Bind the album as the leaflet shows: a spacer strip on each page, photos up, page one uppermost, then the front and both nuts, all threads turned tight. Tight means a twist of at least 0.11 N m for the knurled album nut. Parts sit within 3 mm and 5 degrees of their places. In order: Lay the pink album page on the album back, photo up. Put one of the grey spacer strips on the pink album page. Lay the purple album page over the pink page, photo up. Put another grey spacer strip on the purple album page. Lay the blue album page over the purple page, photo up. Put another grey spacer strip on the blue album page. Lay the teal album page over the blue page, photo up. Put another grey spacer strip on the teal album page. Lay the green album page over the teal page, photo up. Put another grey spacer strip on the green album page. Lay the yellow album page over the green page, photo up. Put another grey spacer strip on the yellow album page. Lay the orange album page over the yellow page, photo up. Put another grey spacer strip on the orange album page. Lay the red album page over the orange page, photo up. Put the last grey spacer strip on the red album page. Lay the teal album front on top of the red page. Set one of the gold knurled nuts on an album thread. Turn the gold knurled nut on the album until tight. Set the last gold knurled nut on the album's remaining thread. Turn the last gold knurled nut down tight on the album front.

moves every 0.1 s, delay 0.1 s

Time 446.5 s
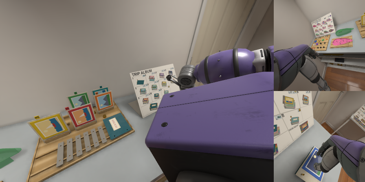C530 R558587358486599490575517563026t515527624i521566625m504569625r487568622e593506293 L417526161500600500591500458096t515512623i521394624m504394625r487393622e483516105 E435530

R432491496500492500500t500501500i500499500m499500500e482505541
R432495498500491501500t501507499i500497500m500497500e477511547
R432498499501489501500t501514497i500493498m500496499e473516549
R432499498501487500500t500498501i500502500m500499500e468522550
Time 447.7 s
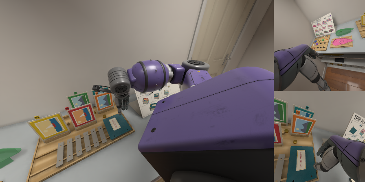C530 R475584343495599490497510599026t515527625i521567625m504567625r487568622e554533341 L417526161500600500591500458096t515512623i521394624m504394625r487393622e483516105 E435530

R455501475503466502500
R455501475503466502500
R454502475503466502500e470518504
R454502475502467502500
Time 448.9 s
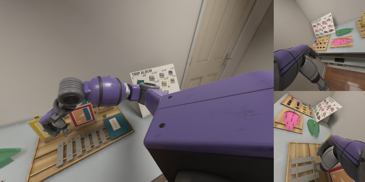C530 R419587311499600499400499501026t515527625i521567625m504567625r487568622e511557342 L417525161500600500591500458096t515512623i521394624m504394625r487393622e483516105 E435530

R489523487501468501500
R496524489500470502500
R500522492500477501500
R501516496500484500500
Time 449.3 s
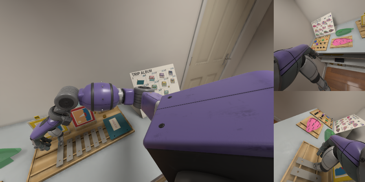C530 R414597305498600499410497456026t515527625i521567625m504567625r487568622e506561340 L417526161500600500591500458096t515512623i521394624m504394625r487393622e483516105 E435530

R501509498500491500500
hold
hold
hold
R501511501
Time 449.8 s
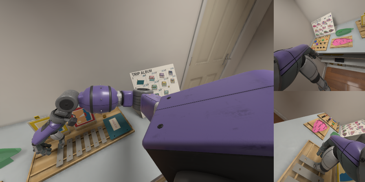C530 R414600304498600499416497446026t515527625i521567625m504567625r487568622e505563339 L417526161500600500591500458096t515512623i521394624m504394625r487393622e483516105 E435530

R502521501
R502522501499500500500
R500516500
R498510499
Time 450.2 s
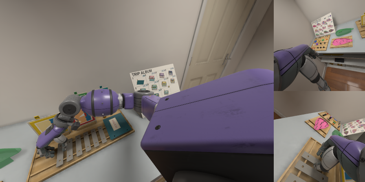C530 R415607305498600498416497446026t515527625i521567625m504567625r487568622e507565339 L417526161500600500591500458096t515512623i521394624m504394625r487393622e483516105 E435530

R498507498t500504500i500498500m500497500r500497500
Rt500507500i500496500m500495500r500495500
R499501500m500495500r500495500
Rt500503500i500496500m500495500r500495500
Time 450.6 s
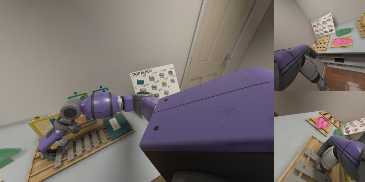C530 R414610304498600498416497446021t515529625i521565625m504565625r487565622e506567338 L417526161500600500591500458096t515512623i521394624m504394625r487393622e483516105 E435530

Rt500504498i500499499m500499499r500496500
Rt500509497i500497499m500499499
Rr500499500
Ri500496499m500498499r500499499
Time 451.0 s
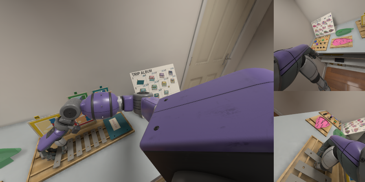C530 R414610304498600498416497446019t516530624i521565625m504563625r487561622e506567338 L417526161500600500591500458096t515512623i521394624m504394625r487393622e483516105 E435530

Rr500498499
hold
Rr500499500
R500498500
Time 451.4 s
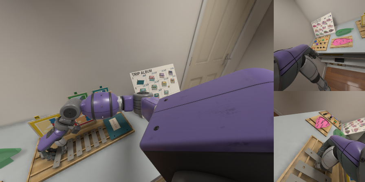C530 R414610304498600498416497446018t516531624i521565625m504563625r487561622e506567338 L417526161500600500591500458096t515512623i521394624m504394625r487393622e483516105 E435530

R500488500
R503476502
R516470505
R531470508
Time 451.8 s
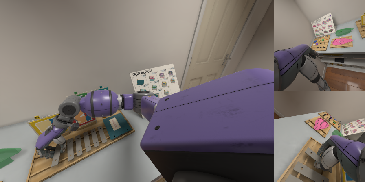C530 R415605305498600498416497446018t516531624i521565625m504563625r487562622e506565339 L417526161500600500591500458096t515512623i521394624m504394625r487393622e483516105 E435530

R547480513500499500500
R558491516
R563496517
R564497517
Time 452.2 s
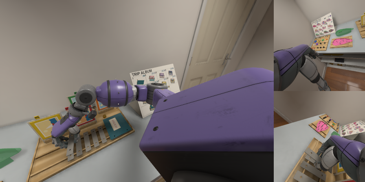C530 R433596310497600499416497446018t516531624i521565625m504563625r487562622e525557344 L417526161500600500591500458096t515512623i521394624m504394625r487393622e483516105 E435530

R564497517
R563497517
R563497517499499500500e555439477
R562497517t499507498r501498499
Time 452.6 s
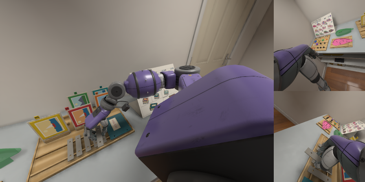C530 R460595317497600499416497446018t516531624i521565625m504563625r487561622e553535341 L417526161500600500591500458096t515512623i521394624m504394625r487393622e483516105 E435530

R563496518
R564496518500500499500
R564497517
R564497518
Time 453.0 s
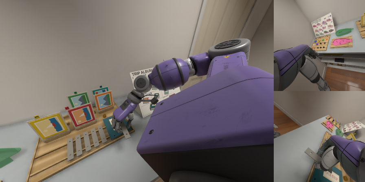C530 R487593324497600498417496445018t516531624i521565625m504563625r488561622e572514327 L417525161500600500591500458096t515512623i521394624m504394625r487393622e483516105 E435530

R564497518
R563497518
R562497517500499499500
R564497518
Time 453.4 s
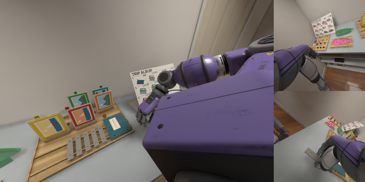C530 R514591332496600498417496445018t516531624i521565625m504563625r488561621e586511310 L417525161500600500591500458096t515512623i521394624m504394625r487393622e483516105 E435530

R563497517
R562498517499499499500
R558505516
R550512514
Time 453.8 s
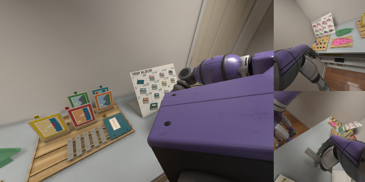C530 R542590339496600498417496444018t515531624i521565625m504563625r488561621e593512299 L417525161500600500591500458096t515512623i521394624m504394625r487393622e483516105 E435530

R532518509e502508504
R514520504e500506507
R504514502e499504505
Re499502502
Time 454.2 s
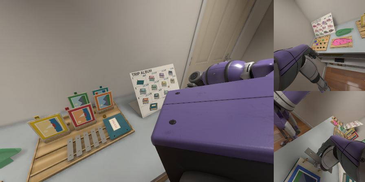C530 R556597343496600497417495444018t515531624i521565625m504563625r488561621e594516300 L417526161500600500591500458096t515512623i521394624m504394625r487393622e483516105 E435530

hold
hold
R500500500500499500500
R500502500501496501500
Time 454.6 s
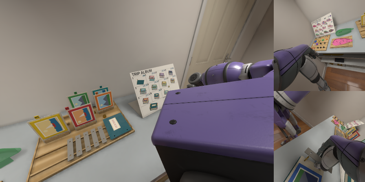C530 R556598343497600498417496444018t515531624i521565625m504563625r488561621e594517300 L417525161500600500591500458096t515512623i521394624m504394625r487393622e483516105 E435530

R500504500501494501500
R501505500501493501500
R501504500501493501500
R500504500
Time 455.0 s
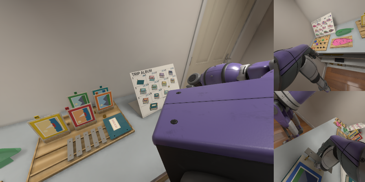C530 R556599343496600499422496437018t515531624i521565625m504563625r488561621e594518301 L417525161500600500591500458096t515512623i521394624m504394625r487393622e483516105 E435530

R500504500
R500504500500500500500
R500504500
R500504500
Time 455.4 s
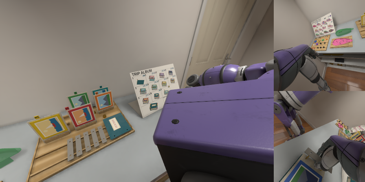C530 R556601343495600499424496435018t515531624i521565625m504563625r488561621e593519302 L417525161500600500591500458096t515512623i521394624m504394625r487393622e483516105 E435530

R500504500
Rt501505499
R500501500t501502500
Rt500498502i500499501m500497501r499496501
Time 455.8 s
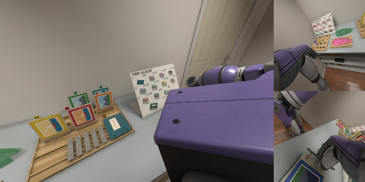C530 R556602343495600499424496435009t515538622i521561624m504562624r488560621e593520303 L417525161500600500591500458096t515512623i521394624m504394625r487393622e483516105 E435530

Rt500498502
Rt500500501i500498501m500496500r500496500
Rt500503500i500496500m500495500r500494500
Rt500502500i500498500m500498500r500497500
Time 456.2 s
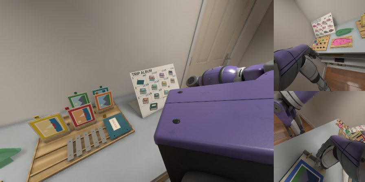C530 R556602343495600499424496435008t515537624i521560625m504559625r487556622e593520303 L417525161500600500591500458096t515512623i521394624m504394625r487393622e483516105 E435530

Rt500491500i500506500m500508500r500508499
Rt500487500i500511500m500512500r500518500
Rr500514500
Rm500505500
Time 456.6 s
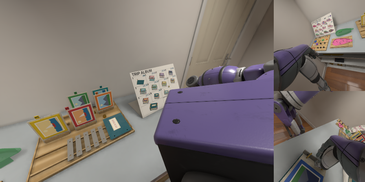C530 R556602343495600499424496435017t515531624i521564625m504563625r487562621e593520303 L417525161500600500591500458096t515512623i521394624m504394625r487393622e483516105 E435530

hold
hold
hold
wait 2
R501498499500503499500t500503500i500497500m500497500r500497500
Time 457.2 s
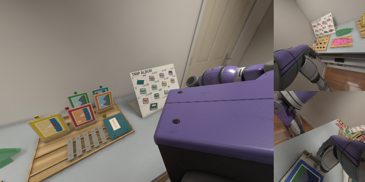C530 R556602343495600499424496435028t515526624i521569625m504568625r487568622e593520303 L417525161500600500591500458096t515512623i521394624m504394625r487393622e483516105 E435530

R501495497501506497500t500505500i500496500m500495500r500495500
R502496497501508497500i500496500m500495500r500495500
R501499497501507497500t500504500i500495500m500495500r500495500
R501500498500504498500t500503500i500495500m500495500r500495500
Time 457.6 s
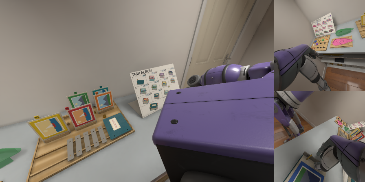C530 R557601342498600500420499440020t515530624i521565625m504564625r487564622e594518300 L417525161500600500591500458096t515512623i521394624m504394625r487393622e483516105 E435530

Rt500503500i500495500m500495500r500495500
Rt500503500i500495500m500495500r500495500
Rt500503500i500495500m500495500r500495500
Rt499504500i500495500m500495500r500495500
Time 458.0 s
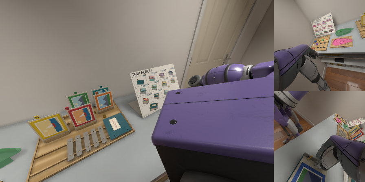C530 R557601342500600500418500443010t516533624i521559625m504558625r487558622e594517299 L417525161500600500591500458096t515512623i521394624m504394625r487393622e483516105 E435530

Rt499504500i500495500m500495500r500494500
Rt500504500i500495500m500496500
Rt500504500i500496500
Rt500504500
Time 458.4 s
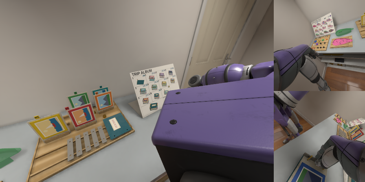C530 R557601342500600500418500443000t515538624i521553626m504552626r487551622e594517299 L417525161500600500591500458096t515512623i521394624m504394625r487393622e483516105 E435530

Rt500504500
Rt500503499i500497499m500499499
R500502500t501507498i500494498m500497499
R500504500t501506498i500495498m500498499
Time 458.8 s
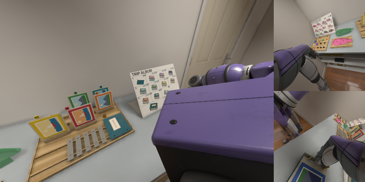C530 R557601342500600500418500443000t515541625i521552626m504551625r487551622e594517299 L417525161500600500591500458096t515512623i521394624m504394625r487393622e483516105 E435530

R500505500t501504499i500497499m500499500
R500505500
R500505500
R500504500
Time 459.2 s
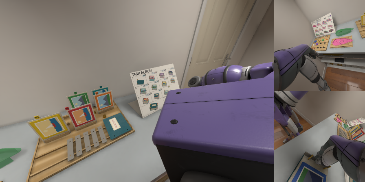C530 R557603342500600500418500443000t515541624i521551626m504550625r487551622e594518300 L417525161500600500591500458096t515512623i521394624m504394625r487393622e483516105 E435530

R500500500
hold
hold
R500500500
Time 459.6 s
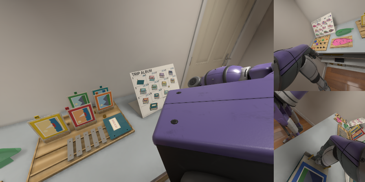C530 R557603342500600500418500443000t515541624i521551626m504550625r487551622e594518300 L417525161500600500591500458096t515512623i521394624m504394625r487393622e483516105 E435530

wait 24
Rt500503499
hold
hold
hold
Rt501504499
hold
hold
Rt501503499
hold
hold
Rt501504499
R500501500
R500506502
R500513505
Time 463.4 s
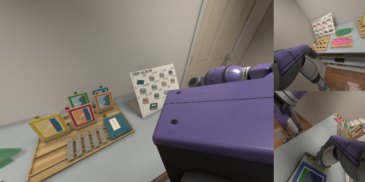C530 R557603342500600500418500443000t515541624i521551626m504550625r487551622e594518300 L417525161500600500591500458096t515512623i521394624m504394625r487393622e483516105 E435530

R499516504t500503499
R498518503t501504498i500502500
R497518503
R497518502
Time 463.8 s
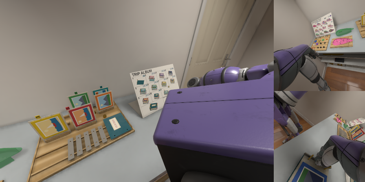C530 R556604342500600499417499444000t513537625i521545623m504547624r487551622e594519302 L417526161500600500591500458096t515512623i521394624m504394625r487393622e483516106 E435530

R496517502
R495516501501500500500t502507498i501507503
R493515499t502509498i501507504
R490515497t503512497i501505503m500504503r500496500
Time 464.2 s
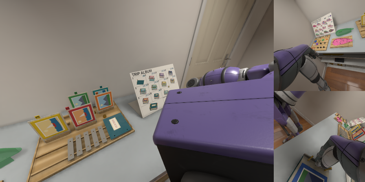C530 R555605342501600500417501444000t513535625i520541620m505543621r487551622e594518301 L417526161500600500591500458096t515512623i521394624m504394625r487393622e483516106 E435530

R487515496
R488515496
R492505496t502510497m500502500r500503500
Rt502511497i499498500m500501500
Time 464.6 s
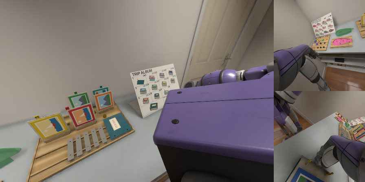C530 R551609339501600500417501444000t513539624i521547624m505547624r487547622e594519301 L417525161500600500591500458096t515512623i521394624m504394625r487393622e483516105 E435530

Rt503512496m500499500
Rt503512496i499496498
hold
Rt503510497i500497499m500499500
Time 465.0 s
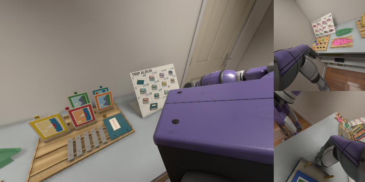C530 R550608338500600500418500443000t513540624i521548625m504548624r487551622e594519301 L417525161500600500591500458096t515512623i521394624m504394625r487393622e483516105 E435530

R502498501t502504499i500501500m500501500
R507495505t502503499
R512493510i500501500
R516496512
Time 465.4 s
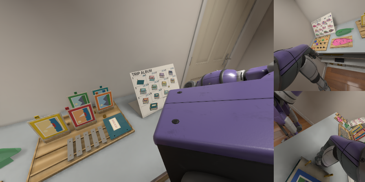C530 R551607339500600500418500443000t513539624i521547625m504549624r487551622e594519301 L417525161500600500591500458096t515512623i521394624m504394625r487393622e483516105 E435530

R516501511t502504498
R511506507
R504507503
R498505499
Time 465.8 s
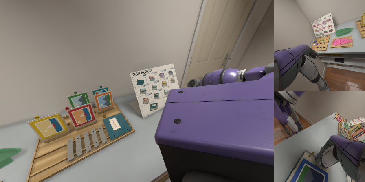C530 R557607343500600500418500443000t513539624i521547624m504549624r487551622e594521302 L417525161500600500591500458096t515512623i521394624m504394625r487393622e483516105 E435530

R496502497
R495500496
R495500496
R495500497i501503501
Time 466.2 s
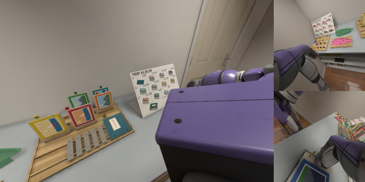C530 R556609343500600500418500443000t513538624i521547624m504549624r487551622e594521302 L417525161500600500591500458096t515512623i521394624m504394625r487393622e483516105 E435530

R495501497t501504499
R495501496
R495501496
R494501496
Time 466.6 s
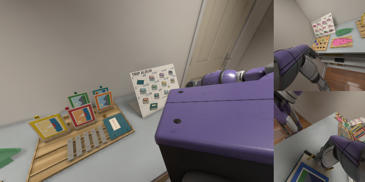C530 R554608341500600500418500443000t513538624i521547625m504549624r487551622e594520302 L417525161500600500591500458096t515512623i521394624m504394625r487393622e483516105 E435530

R493500496
R492500495
R493500495
hold
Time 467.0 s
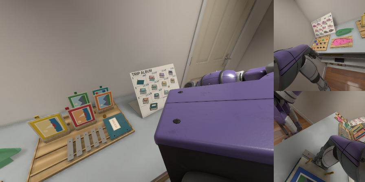C530 R551609339500600500418500443000t513539624i521547625m504550624r487551622e594520302 L417525161500600500591500458096t515512623i521394624m504394625r487393622e483516105 E435530

Rt502504499
R500500500i500502500
Ri500502500
R499502499
R498506498
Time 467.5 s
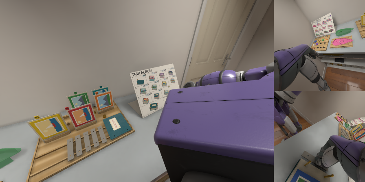C530 R550609338500600500417500444000t513539624i521547624m504550624r487551622e594520301 L417525161500600500591500458096t515512623i521394624m504394625r487393622e483516105 E435530

R497509498
R498508499
R500505500i501503500
hold
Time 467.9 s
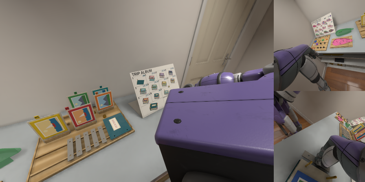C530 R549612338500600500418500443000t513539624i521547624m504550624r487551622e594521302 L417525161500600500591500458096t515512623i521394624m504394625r487393622e483516105 E435530

Rt502506498i500501500m500499500
Rt502510496i500499499m500497499
Ri500499499
Rt502508497i500501499m500498499
Rt501502499i501504501m500501500
R499501499i501505501
R496501497
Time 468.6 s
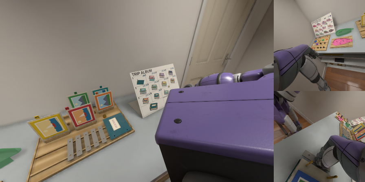C530 R549612338500600500417500444000t512539623i522547624m504549624r487551622e594521302 L417525161500600500591500458096t515512623i521394624m504394625r487393622e483516105 E435530

R494501496t502506498i500502500m500499500
R494501496t502510497i500500499m500497499
R495500496t502511497i500499499
R497499498i500499499
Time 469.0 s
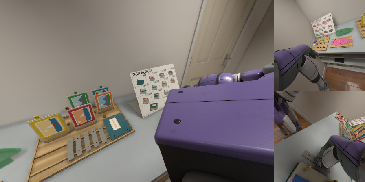C530 R547612336500600500418500443000t512540623i522546624m504549624r487551622e594521302 L417525161500600500591500458096t515512623i521394624m504394625r487393622e483516105 E435530

R499495500t503510497
R500488501t503510497i499499499
R500484502499501500500i499498499
R499484502t503510497
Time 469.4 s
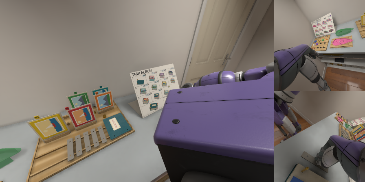C530 R547608336500600500417500444000t512541623i521547624m504549625r487551622e594519301 L417525161500600500591500458096t515512623i521394624m504394625r487393622e483516105 E435530

R499488501t503511497
R500494501t504511497i499497499
hold
Rt503504499i500501500m500499500
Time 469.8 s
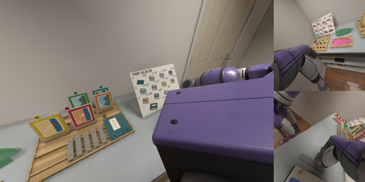C530 R546604337500600500417500444000t512541624i521547625m504550625r487551622e594517300 L417525161500600500591500458096t515512623i521394624m504394625r487393622e483516105 E435530

Rt502502499i500501500
Rt502501499i500502500m500499499
Rt501493501i501513503m500497497r501498498
Rt501478504i501533505m502488479r503489486
Rt501460502i497550501m502489461r504483465
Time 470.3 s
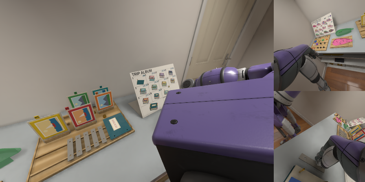C530 R546604337500600499417500444000t513537624i521553626m504548623r488549620e594517300 L417525161500600500591500458096t515512623i521394624m504394625r487393622e483516105 E435530

Rt502459499i497543498m502498458r503490456
Rt502469496i496524496m500504475r500502462
Rt501483496i496513496r498505482
Rt500493498i497507497m500502497
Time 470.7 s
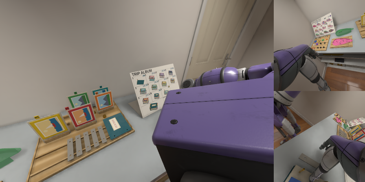C530 R546604337500600499417500444064t515492624i518600626m506541578r491538570e594517300 L417525161500600500591500458096t515512623i521394624m504394625r487393622e483516105 E435530

Rm500502497r499502497
R500501500t500505501i499494501
R500502500498500499500t500511502i499488502r500501498
R500504499497499498500t500512501i500484501e496498508
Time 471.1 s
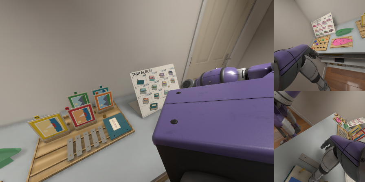C530 R546605337500600499417500444067t515491624i515601624m506543575r490540566e594518300 L417525161500600500591500458096t515512623i521394624m504394625r487393622e483516105 E435530

R500504499t500512500i500487500e496498507
R501503500498500499500t500510500i500489500
Rt500511500i500488500
Rt500512500i500487500
